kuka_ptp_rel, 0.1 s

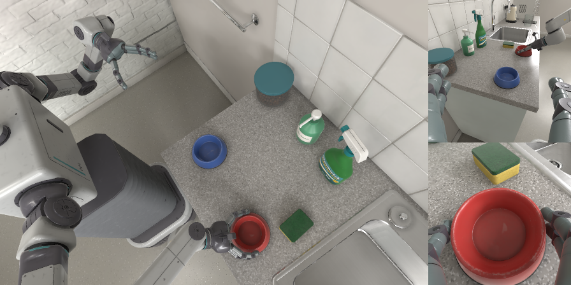R joints 27 115 -48 129 -155 40 10, 449 -554 30, 70 -35 -62, -45 -90 -1, 116, tips 0 -70 145, 12 60 147, -12 67 146. L joints 29 31 -5 125 -92 73 -119, 451 67 273, 29 -91 -28, -95 -30 -2, 126, tips 0 75 145, 12 -74 147, -12 -74 147. Torso joints 258. Camera 461 -587 891, 8 40 -91, 82 -54 -17

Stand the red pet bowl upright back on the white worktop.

R: PTP_REL {A1 0.32, A2 1.51, A3 0.49, A4 0.58, A5 1.53, A6 -0.55, A7 -0.43}
R: GRIP(119.5)
R: SET_thumb({thumb_x 0.0, thumb_y -1.1, thumb_z -0.1})
R: SET_index({index_x 0.0, index_y 1.4, index_z 0.0})
R: SET_middle({middle_x 0.0, middle_y 1.1, middle_z -0.1})
